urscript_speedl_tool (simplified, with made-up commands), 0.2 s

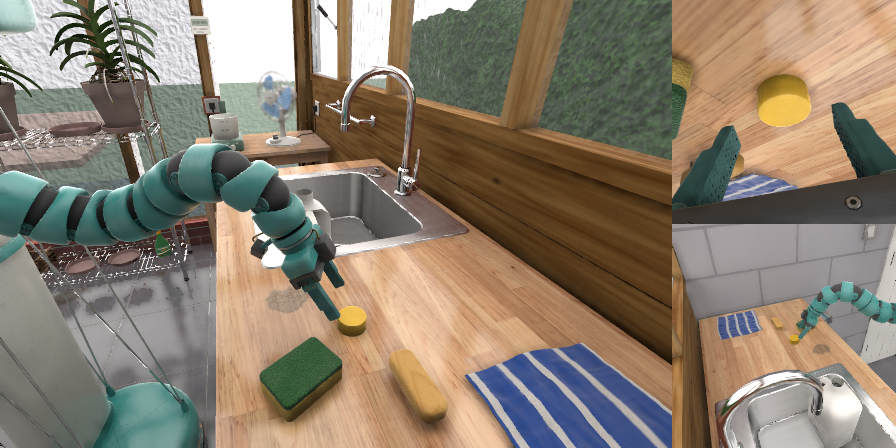R -4 387 449, 47 88 -5, 10 0 99, 74. Camera 1485, 0 48 88, 100 0 0

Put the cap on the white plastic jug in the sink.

speedl(in_tool([-0.002, -0.003, 0.092, 0.00, 0.00, 0.00]), a=5)
rq_move(84)
